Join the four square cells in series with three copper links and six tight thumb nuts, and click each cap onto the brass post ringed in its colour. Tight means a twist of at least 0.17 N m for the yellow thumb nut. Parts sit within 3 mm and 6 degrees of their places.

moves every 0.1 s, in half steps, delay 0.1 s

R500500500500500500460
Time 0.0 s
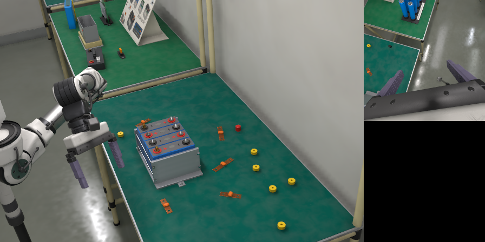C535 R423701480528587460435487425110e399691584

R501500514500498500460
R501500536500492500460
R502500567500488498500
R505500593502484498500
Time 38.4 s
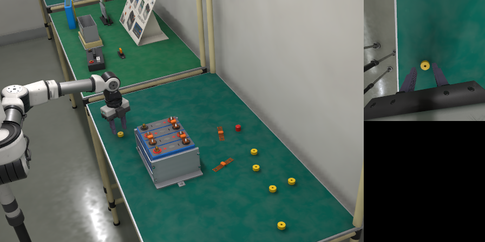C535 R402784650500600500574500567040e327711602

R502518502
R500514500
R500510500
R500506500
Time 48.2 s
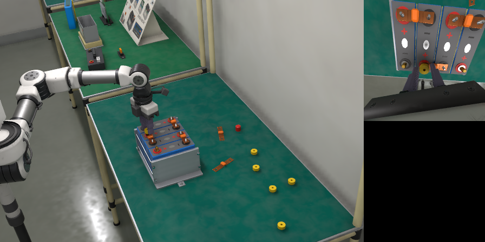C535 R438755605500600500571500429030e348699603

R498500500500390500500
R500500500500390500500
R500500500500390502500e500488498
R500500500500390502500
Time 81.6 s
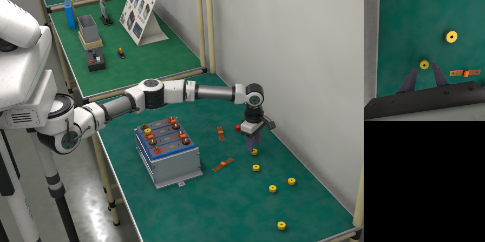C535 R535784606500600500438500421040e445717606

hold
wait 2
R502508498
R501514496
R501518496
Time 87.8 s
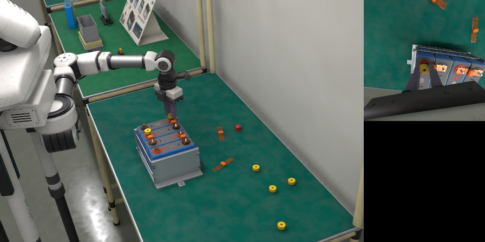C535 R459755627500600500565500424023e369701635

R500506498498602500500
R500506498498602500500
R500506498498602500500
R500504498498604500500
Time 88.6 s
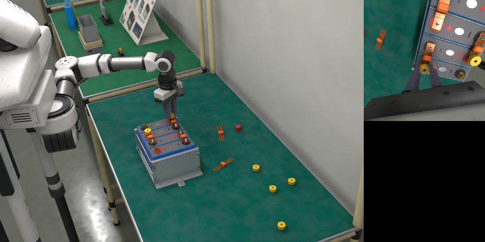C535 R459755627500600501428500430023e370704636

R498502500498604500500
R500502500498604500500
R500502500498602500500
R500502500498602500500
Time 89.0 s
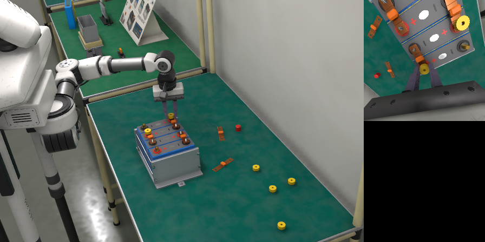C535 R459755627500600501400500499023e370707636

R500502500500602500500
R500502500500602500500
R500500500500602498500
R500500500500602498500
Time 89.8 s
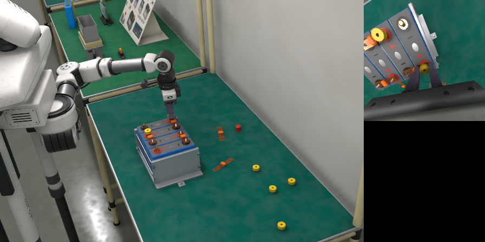C535 R458755627500600500489500599023e370710636

R500500500
R498500500500492498500
R500500500500454500500
R500500500500414500500
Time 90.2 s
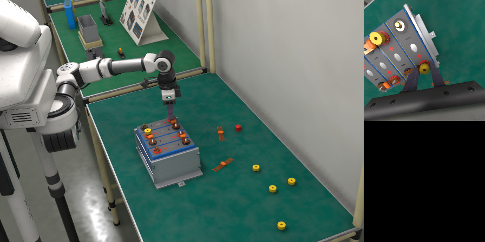C535 R459755627500600500487500599030e370711636

R500500500500394500500
R500500500500390500500
R500500500500390502500
R500500500500390502500
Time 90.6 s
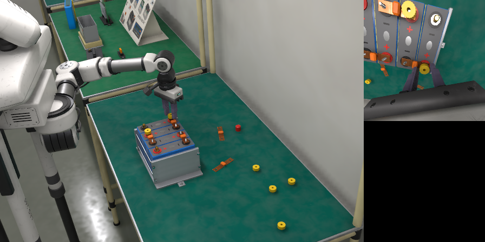C535 R459755627500600500421500561030e369709636

R500500500500390500500
R500500500500390500500
R500500500500390502500
R500500500500390502500e502494500
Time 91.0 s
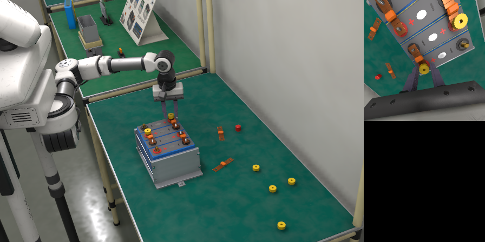C535 R459755627500600500401500483030e369707636

R500500500502390500500
R500500502502390500500
R500500500500390500500
R500500500500390500500
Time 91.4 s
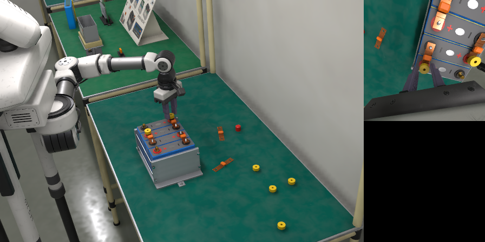C535 R459755627500600500445500416030e369705636

R500500500500390500500
R500500500500390500500e502496500
R500500500500390502500
R500500500500390502500
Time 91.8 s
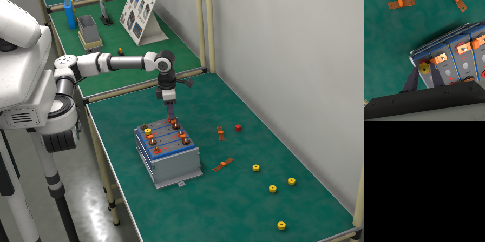C535 R459755627500600500524500403030e369703635

R500500500500390500500
R500500500502390500500
R500500500502392500500
R502500500500392500500
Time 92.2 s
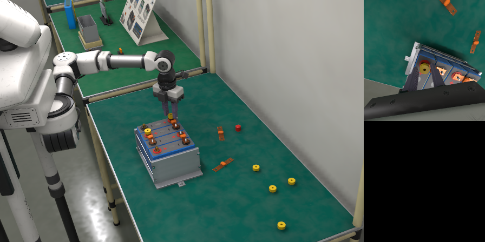C535 R459755627500600500592500461030e369698635

R500500500500390500500
R500500500500390502500
R500500500500390502500
R500500500500390500500e499484496
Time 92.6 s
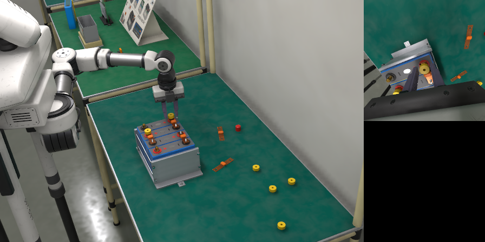C535 R459755627500600500595500531030e369695634

R500500500500390500500
R500498500500398500500
R502498500500436500500
R500500500500476500500
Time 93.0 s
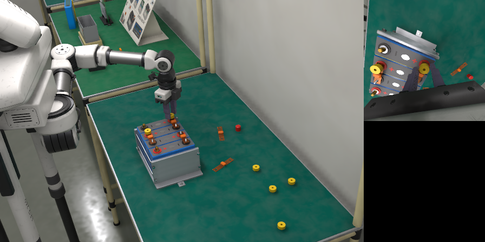C535 R459755627501600500548500588030e369691634

hold
R500500500500500500483
hold
hold
hold
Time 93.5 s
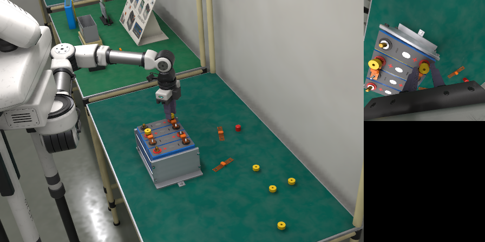C535 R459755627501600500543500590030e369690633

hold
hold
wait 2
R500500500500546500500e501516504
R500500500500592500500
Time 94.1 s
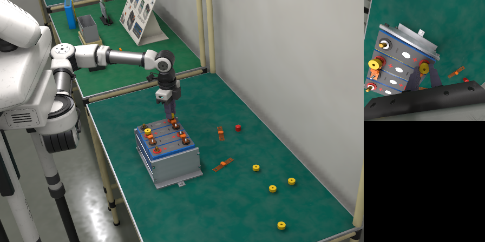C535 R459755627500600500547500588023e369690633

R500500500500608500500
R500500500500610500500
R500500502500610498500
R500500502500610498500
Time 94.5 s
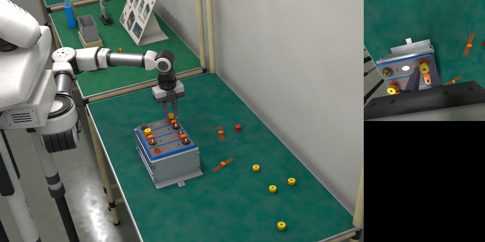C535 R459755627500600500599500517023e369696634

R500500502500610500500e501524504
R502500502500610500500
R502500502498608498500
R502500502498608498500
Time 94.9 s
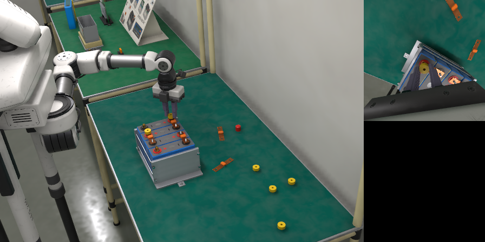C535 R459755627499600500585501448023e369699635

R502500502500610498500
R502500502500610498500
R502500500498610498500
R502500500498610498500
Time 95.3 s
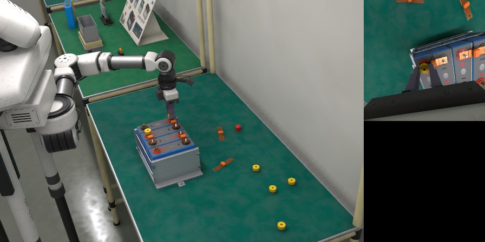C535 R459755627499600500521501402023e370701635

R502500500498610498500
R502500500498610498500
R502500500498610498500e502522502
R502500500498610498500
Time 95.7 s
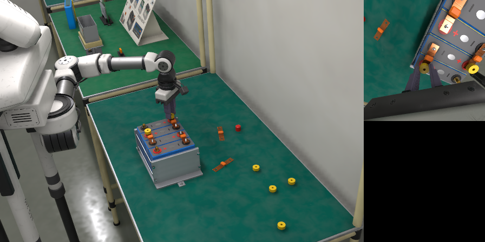C535 R459755627499600501442501418023e370704636

R502500500498608498500
R502500500498608500500
R502500500498610500500
R502500498498610500500
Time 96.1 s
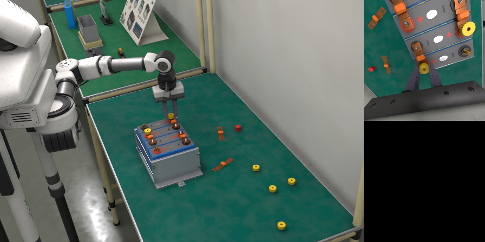C535 R459755627500600501400500496023e370707636

R502500498498610500500
R502500498498610500500
R502500498498610498500
R502498498498610498500
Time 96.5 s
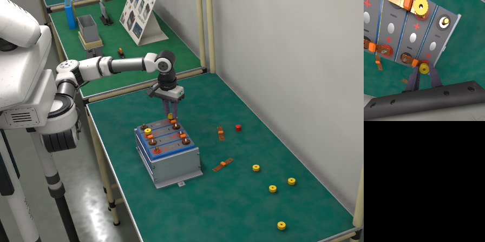C535 R459755627500600500422499563023e370708636

R502498500500610498500e502516502
R500498500500602498510
R500498500500564498507
R500498500498524500500
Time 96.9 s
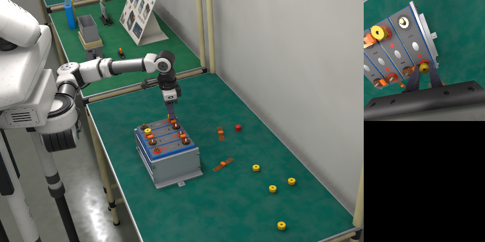C535 R459755627500600501489499599023e370711636

hold
hold
hold
R500502498500492500500
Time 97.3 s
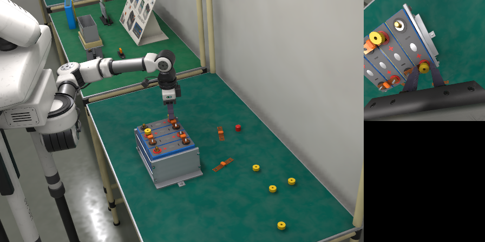C535 R459755627500600500491500600030e370710636

R500502498502454500500
R500500500502412500500
R500500502500394500500
R500500500500390500500
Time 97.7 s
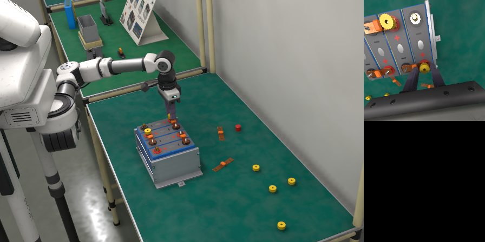C535 R459755627500600501450499587030e370710636

R500500500500390500500
R500500500500390500500
R500500500500390500500
R500500500500390500500
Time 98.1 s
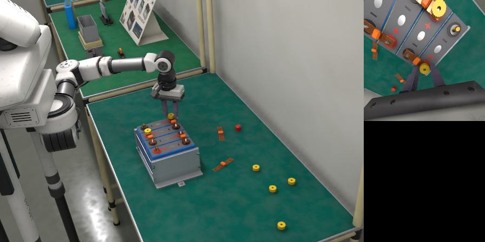C535 R459755627500600500402500522030e370708636

R500500500500390500500
R500500500500390502500
R500500500500390502500e500496500
R500500500500390500500
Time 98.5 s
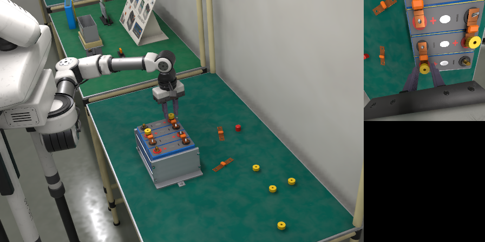C535 R459755627499600500417500444030e370705636

R500498500500390500500
R500498500500390500500
R500500500500390500500
R500500500500390500500
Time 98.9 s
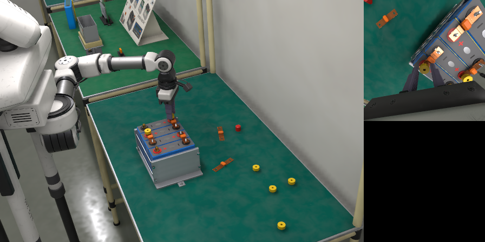C535 R459755627500600500485500401030e370704636

R500500500500390502500
R500500500500392502500e502494500
R500500500502392500500
R500500500502390500500
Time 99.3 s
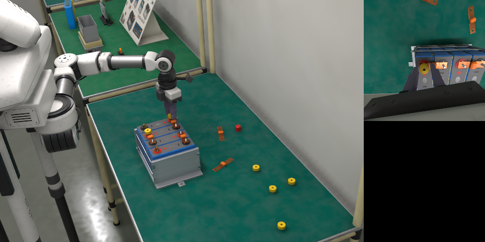C535 R459755627500600500570500428030e369701635

R500500500500390502500
R500500500500390502500
R500500500500390500500
R498500500500390500500
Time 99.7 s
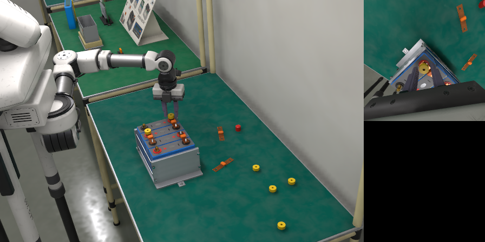C535 R459755627500600500600500492030e369698635

R500500500500390500500
R500500500500390502500e502486498
R500500500500390502500
R500500500500398500500
